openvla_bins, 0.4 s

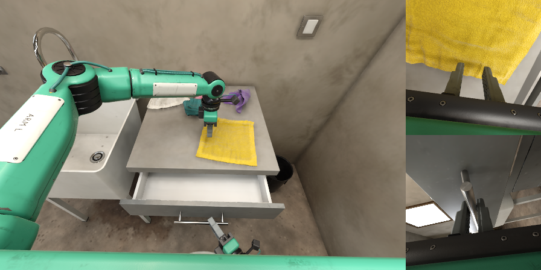R 32 326 643, -55 -57 61, 3 72 69, 12. L 28 -16 715, 0 72 70, -3 70 -72, 30. Base. Camera 1459, 0 -66 -75

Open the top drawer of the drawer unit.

127 155 104 127 128 129 1 128 128 128 128 128 128 70 128 128 128
